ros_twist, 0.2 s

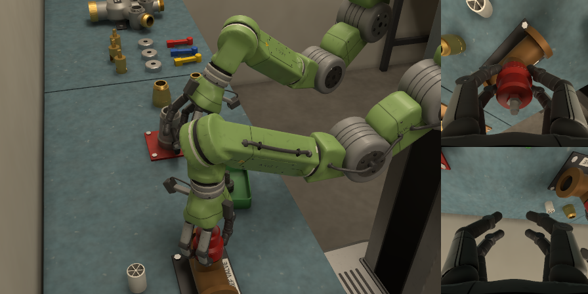R 602 -48 205, 56 9 -82, -16 99 0, 39, tips 19 -28 146, 18 28 146, -18 27 147, -18 -28 147. L 612 197 123, 0 0 -100, -75 -66 0, 39, tips 19 27 146, 18 -28 146, -18 -28 146, -18 27 146. Base. Camera 807 832 869, -26 -75 -61, -95 32 1

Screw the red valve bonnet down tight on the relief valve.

right_twist: {linear: {x: 0.000, y: 0.000, z: 0.000}, angular: {x: 0.00, y: 0.00, z: 0.00}}
right_gripper: {position: 0.039}
right_thumb: {thumb_x: 0.000, thumb_y: 0.000, thumb_z: 0.000}
right_index: {index_x: 0.000, index_y: 0.000, index_z: 0.000}
right_middle: {middle_x: 0.000, middle_y: 0.000, middle_z: 0.000}
right_ring: {ring_x: 0.000, ring_y: 0.000, ring_z: 0.000}
left_twist: {linear: {x: 0.001, y: 0.004, z: 0.000}, angular: {x: 0.01, y: 0.02, z: -1.79}}
left_gripper: {position: 0.024}
left_thumb: {thumb_x: 0.000, thumb_y: 0.000, thumb_z: 0.000}
left_index: {index_x: 0.000, index_y: 0.000, index_z: 0.000}
left_middle: {middle_x: 0.000, middle_y: 0.000, middle_z: 0.000}
left_ring: {ring_x: 0.000, ring_y: 0.000, ring_z: 0.000}
cmd_vel: {linear: {x: 0.000, y: 0.000}, angular: {z: 0.00}}
